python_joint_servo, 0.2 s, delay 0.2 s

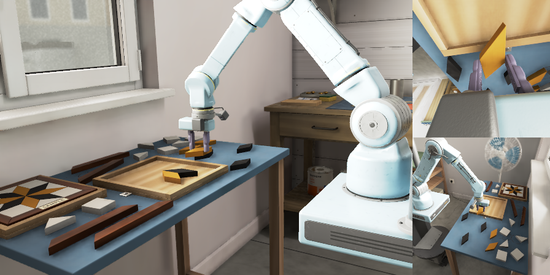R joints 6 34 13 108 -23 45 -91, 547 32 846, 1 0 -100, 100 6 1, 38. Torso joints 441. Camera -136 1040 1146, 54 -81 -22, -84 -55 -4
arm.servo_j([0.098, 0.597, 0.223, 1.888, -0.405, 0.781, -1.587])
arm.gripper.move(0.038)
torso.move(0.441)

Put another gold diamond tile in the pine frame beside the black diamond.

arm.servo_j([-0.069, 0.655, 0.204, 1.792, -0.410, 0.826, -1.411])
arm.gripper.move(0.034)
